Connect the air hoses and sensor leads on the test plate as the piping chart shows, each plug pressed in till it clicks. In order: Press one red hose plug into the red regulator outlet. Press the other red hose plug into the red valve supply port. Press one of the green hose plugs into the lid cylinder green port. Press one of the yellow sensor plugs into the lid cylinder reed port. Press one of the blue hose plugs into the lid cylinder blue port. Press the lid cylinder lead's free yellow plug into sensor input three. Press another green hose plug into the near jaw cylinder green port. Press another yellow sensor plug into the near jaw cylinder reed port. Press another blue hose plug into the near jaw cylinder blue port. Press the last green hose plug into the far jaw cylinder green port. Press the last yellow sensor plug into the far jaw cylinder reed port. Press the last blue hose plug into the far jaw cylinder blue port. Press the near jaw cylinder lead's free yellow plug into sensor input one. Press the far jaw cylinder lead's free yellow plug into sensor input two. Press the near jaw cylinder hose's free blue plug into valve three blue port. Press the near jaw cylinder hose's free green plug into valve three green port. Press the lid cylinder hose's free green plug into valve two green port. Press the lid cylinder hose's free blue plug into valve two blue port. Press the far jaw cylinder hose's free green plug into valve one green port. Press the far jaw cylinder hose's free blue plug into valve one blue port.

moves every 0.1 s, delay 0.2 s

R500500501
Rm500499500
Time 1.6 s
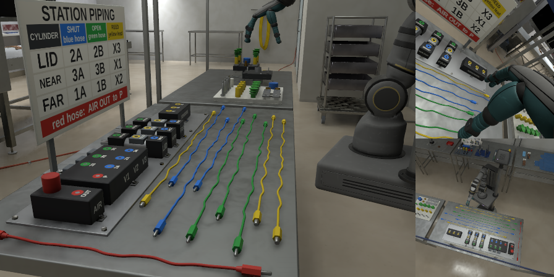C518 R539513527500600500416500554081t513490603i518589604m503590605e635485493

Ri498500500m500484499
Ri496500500m500463488
Ri496500500m501453468
Ri497500500m502464463
Rm501484473
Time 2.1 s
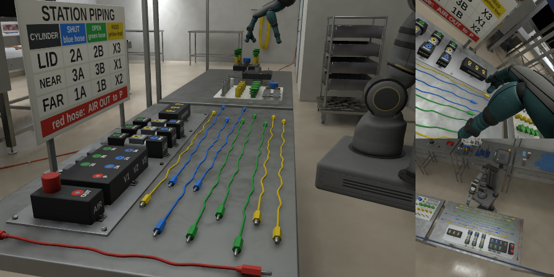C518 R539513527500600500416500554078t513490603i516589604m503571603e635485493

Rm501496488
Rm500499494
Rm500500496
R498500501
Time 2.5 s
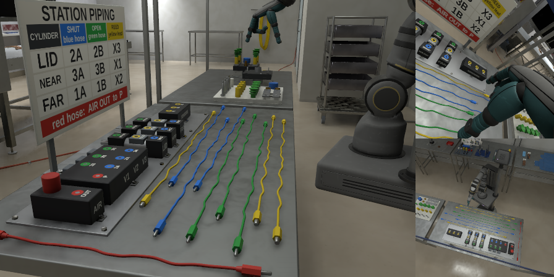C518 R539513527500600500416500554061t513489603i513589604m505537567e635485493

R492502499498499502500
R480506495496498506500
R467510491492497511500e487497500
R454513489489497516500e481497499
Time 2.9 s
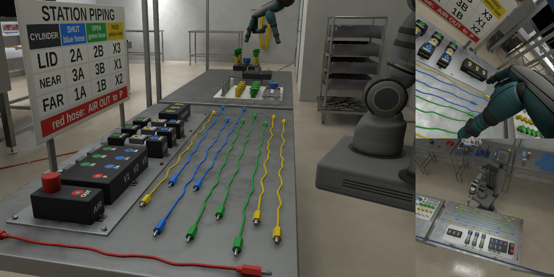C518 R538513526500600500416500554061t513489603i513589604m505537563e635484493

R444514491486499521500e476496500
R437515495483503525500e473497505
R435514504480509530500e470497509
R438513518478516533500e469498513
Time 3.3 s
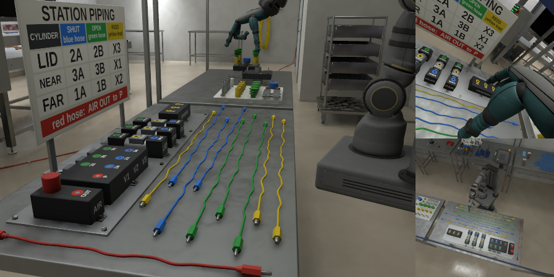C518 R520518522480597486415490552061t513489603i513589604m505537563e629483493

R445513537477524534500e469500517
R458516556478533533500
R475523574478541529500
R496532585480547524500
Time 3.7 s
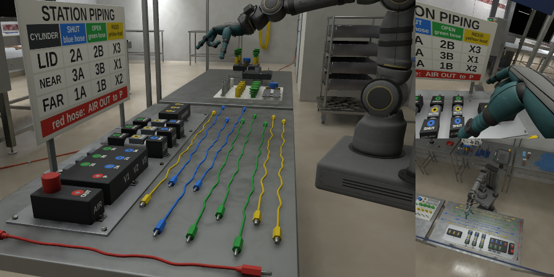C518 R500521526447580471429478568061t513489603i513589604m505537563e618482497

R517541590482552518500e479506530
R536550586484553511500e484507532
R551554576485552505500e489507532
R557554559486546500500e492507528
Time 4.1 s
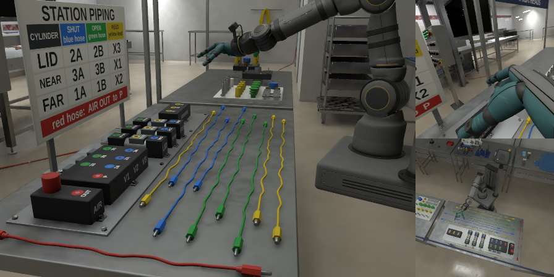C518 R496532557414551496488487598061t513489603i513589604m505537563e608484506

R556548542488540496500e494507524
R549540528491531495500e497507519
R537529517493523495500e498505514
R523517509496513497500
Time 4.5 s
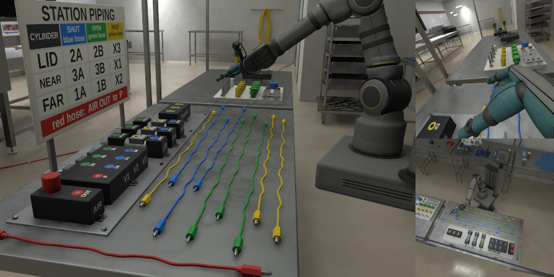C518 R515550579422553533541503591061t513489603i513589604m505537563e605486516

R510507504498506498500
hold
hold
hold
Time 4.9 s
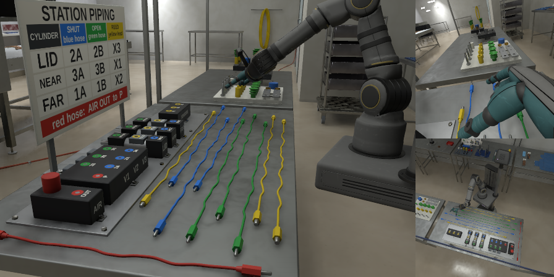C518 R523556582430558542554505584061t513489603i513589604m505537563e605488519

B500501500
B499505502
B499511504
B498518506
B497526508
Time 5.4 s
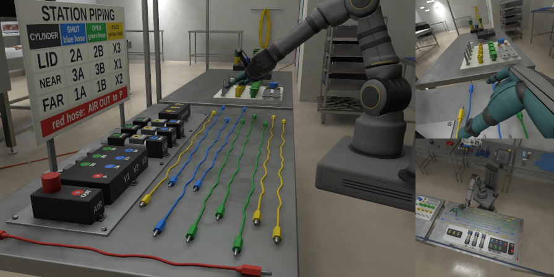C518 R522556582430558542555505584061t513489603i513589604m505537563e604488519

B495533510
B494539512
B493545514
B493551516
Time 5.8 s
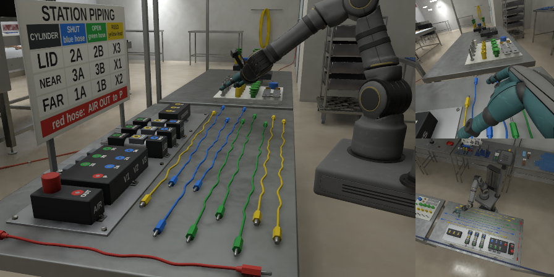C518 R516556571429558540553505585061t513489603i513589604m505537563e600488510

B492556518
B491561520
B491566521
B490570522
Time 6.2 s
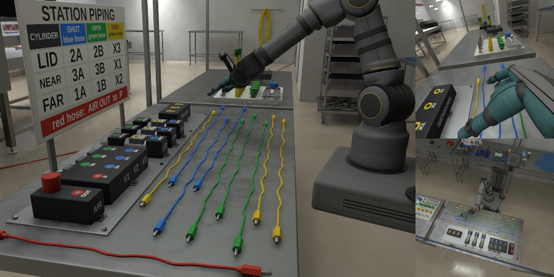C518 R505556548428558537549505587061t513489603i513589604m505537563e591488490

B490573523
B489575524
B489577524
B488578524
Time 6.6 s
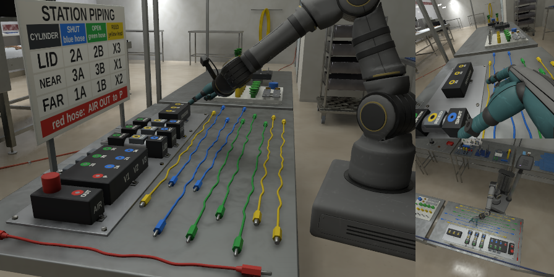C518 R491556514425558533544505590061t513489603i513589604m505537563e580488462

B488579525
B488579525
B488578525
B488576524
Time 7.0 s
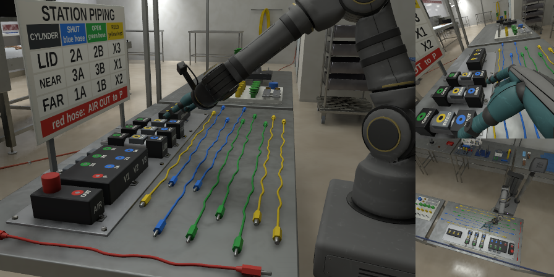C518 R477556476423558528538505593061t513489603i513589604m505537563e570488430

B490576524
B490573523
B490569522
B490564521
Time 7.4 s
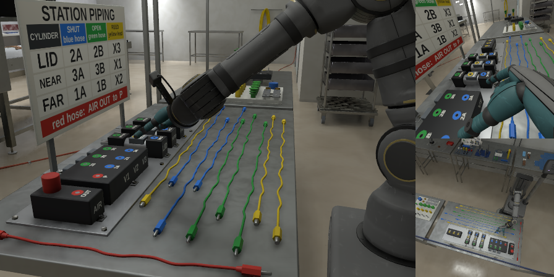C518 R467556442422558523532505595061t513489603i513589604m505537563e562488398

B491560519
B492555517
B493550516
B494544514
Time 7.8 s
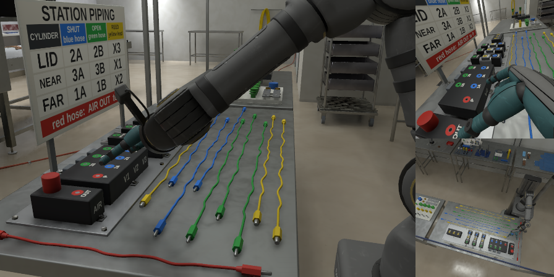C518 R459556403420558518525505597061t513489603i513589604m505537563e556488369

B495538512
B496531510
B496524508
B497517506
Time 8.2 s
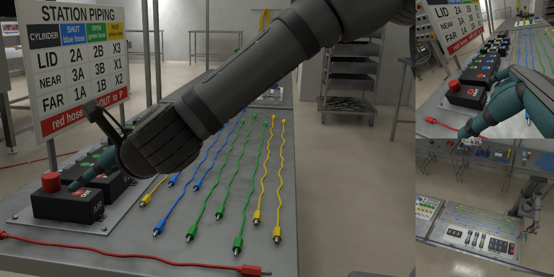C518 R455556379420558515522505598061t513489603i513589604m505537563e554488349

B499511503
hold
hold
hold
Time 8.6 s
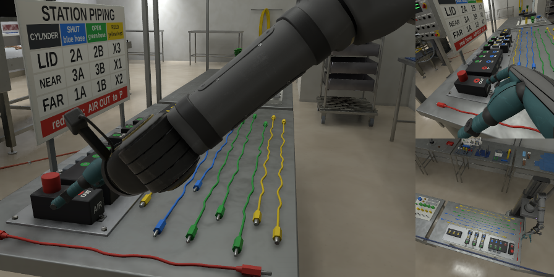C518 R454556369420558513520505598061t513489603i513589604m505537563e553488341

hold
hold
R508502506t500504501i500496501
R513505512500501500500t500510501i500491501
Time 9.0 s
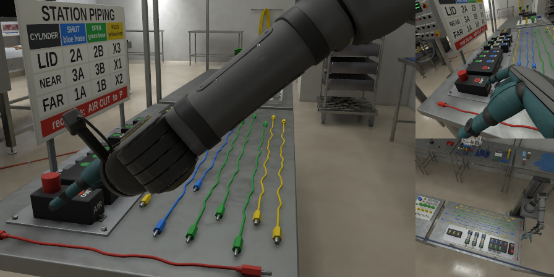C518 R453556369420558513520505598061t513489603i513589604m505537563e553488341

R501510521500502500500t500511501i500488501
R479513525t500513500i500487500
R458515527t500512500i500487500
R449514524500501500500t500512500i500487500
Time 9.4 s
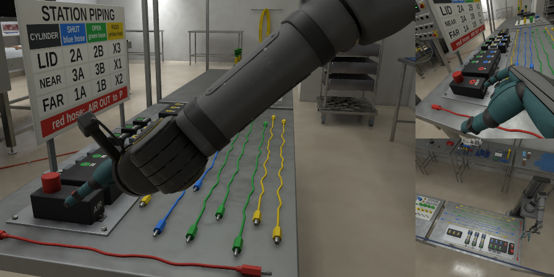C518 R456558372420558514521505598048t513498605i513580605m505537563e554487341

R445513521t500513500i500488500
R446514519t500511500i500489500
R453521516t500509500i500495500
R463528513t500502500i500495500
